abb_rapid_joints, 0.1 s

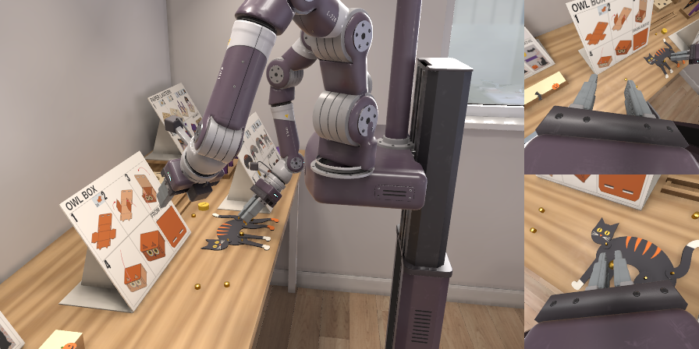R joints 26 34 86 74 128 55 -16, 348 -167 869, 59 43 -68, 59 -80 0, 14. L joints 53 10 37 107 -117 -56 -148, 370 327 1134, 54 -52 -67, -69 -72 1, 50. Torso joints 849. Base. Camera 52 1136 1478, 17 -93 -33, -98 -18 0
T_ROB_R: MoveAbsJ [25.6,34.3,86.5,73.9,128.1,55.1,-16.0], vmax, fine, tool0;
T_ROB_R: g_MoveTo 13.8;
T_ROB_L: MoveAbsJ [53.0,9.6,37.4,107.0,-116.9,-55.8,-147.9], vmax, fine, tool0;
T_ROB_L: g_MoveTo 49.8;
Set_torso [849.2];
Set_base [0.0,0.0,0.0];

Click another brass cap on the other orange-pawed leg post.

T_ROB_R: MoveAbsJ [31.6,34.0,86.9,73.3,131.8,55.6,-14.6], vmax, fine, tool0;
T_ROB_R: g_MoveTo 0.0;
T_ROB_L: MoveAbsJ [53.0,8.9,36.8,107.4,-117.3,-56.1,-147.0], vmax, fine, tool0;
Set_torso [843.7];
Set_base [-0.2,0.2,0.0];
